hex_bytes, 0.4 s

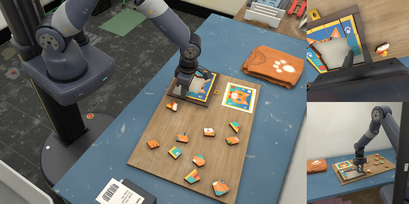R 129 758 723, 0 100 -1, -38 0 -92, 30. Base. Camera 798, 0 75 66, 100 0 0

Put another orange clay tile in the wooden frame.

7FF7FC7FC800800800985800800800
